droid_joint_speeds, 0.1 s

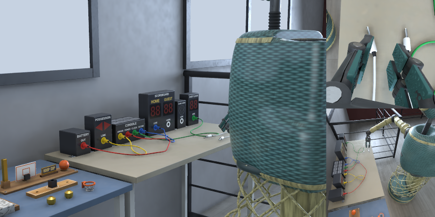R joints 92 82 68 103 136 56 -85, 630 -429 59, 8 72 -69, 99 -11 0, 34. Torso joints 621. Base. Camera -850 1317 515, 74 -65 -15, -66 -75 0

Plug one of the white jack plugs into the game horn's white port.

[0.09, 0.01, 0.03, 0.11, -0.05, -0.01, 0.16, 0.38, -0.001, 0.000, 0.000, 0.00]
